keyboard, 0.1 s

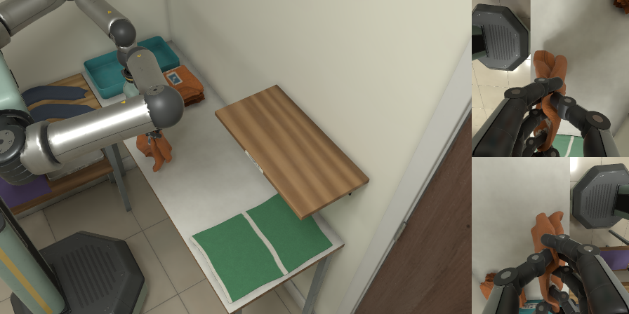R -257 1138 1019, -2 100 5, -85 1 -53, 1, tips 0 -5 144, 23 -3 144, 0 14 148, -23 2 145. L -309 1141 1107, 4 100 -5, 84 0 54, 4, tips 0 8 144, 23 6 143, 0 -14 147, -23 -1 146. Base. Camera 2130, 1 78 62, 100 -1 0

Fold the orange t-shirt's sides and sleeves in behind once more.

R> x1 L> x4
